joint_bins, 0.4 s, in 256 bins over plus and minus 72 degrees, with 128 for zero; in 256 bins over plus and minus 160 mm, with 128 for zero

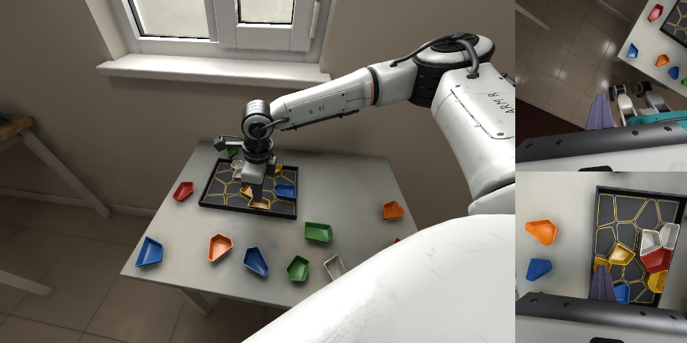R joints 101 42 -115 106 -88 71 12, 446 -198 53, 1 0 -100, 76 -65 1, 0. L joints -6 127 31 118 -47 90 -139, 326 297 321, 0 0 -100, 0 -100 0, 0. Torso joints 328. Base. Head -28 46. Camera 142 -38 518, 62 -33 -72, -47 -88 0

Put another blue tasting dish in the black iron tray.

133 126 129 151 126 129 193 2 128 128 128 127 128 129 128 1 126 128 128 128 128 128
